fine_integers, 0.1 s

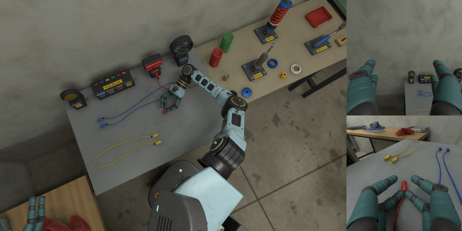R 411 -292 29, -8 92 -39, 100 9 0, 25, tips 19 -21 131, 19 21 131, -19 9 131, -19 -8 131. L 410 283 508, 90 -43 -7, -43 -90 3, 112, tips 19 66 131, 19 -66 131, -19 -66 131, -19 66 131. Base. Camera 161 -68 1127, 17 -19 -97, -74 -67 0
41150,-29239,2941,-14194,-15458,-9408,2523,1856,-2064,13126,1857,2079,13128,-1857,912,13122,-1857,-840,13110,40970,28314,50842,20465,-4360,18928,11170,1857,6612,13103,1857,-6615,13100,-1857,-6615,13100,-1857,6615,13100,0,0,0

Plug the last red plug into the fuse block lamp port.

41173,-29059,4197,-14470,-15271,-9580,2551,1856,-1988,13113,1857,2101,13134,-1857,-652,12350,-1857,714,12337,40975,28309,50843,20455,-4363,18941,11170,1857,6612,13103,1857,-6616,13100,-1857,-6616,13100,-1857,6616,13100,8,-1,2
